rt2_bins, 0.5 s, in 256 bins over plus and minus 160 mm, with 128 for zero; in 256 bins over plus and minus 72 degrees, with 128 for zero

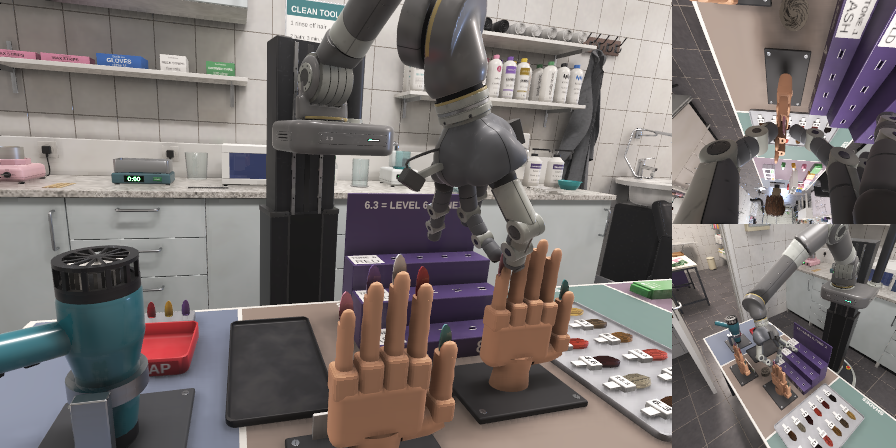R 680 -28 210, 12 39 -91, -98 21 -3, 15, tips 0 -20 176, 30 120 161, 0 18 178, -30 118 163. Camera 998 -436 342, -86 45 -22, 45 89 5

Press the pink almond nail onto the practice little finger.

0 135 127 143 128 128 128 230 128 128 128 128 130 126 128 128 128 128 130 126
